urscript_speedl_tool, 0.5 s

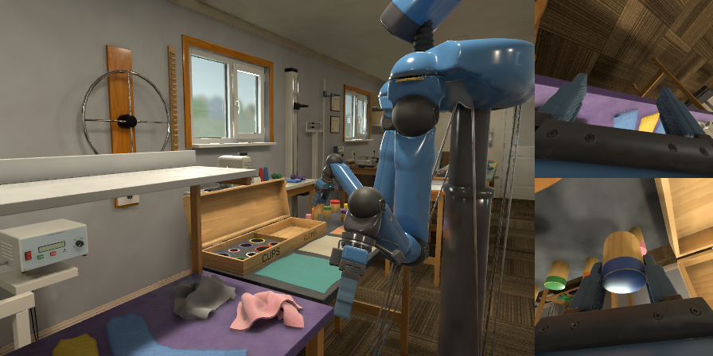R 248 319 1702, -26 91 32, -78 0 -63, 51. L 149 347 684, -28 91 -32, -18 -37 -91, 94. Base. Camera 441, 0 12 99, 100 1 0

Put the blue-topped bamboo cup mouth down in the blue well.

speedl(in_tool([0.003, 0.056, -0.010, -0.08, -0.07, -0.15]), a=5) # right
rq_move(137) # right
speedl(in_tool([0.000, 0.000, 0.000, 0.00, 0.00, 0.00]), a=5) # left
rq_move(0) # left
set_base([0.000, 0.000, 0.000])
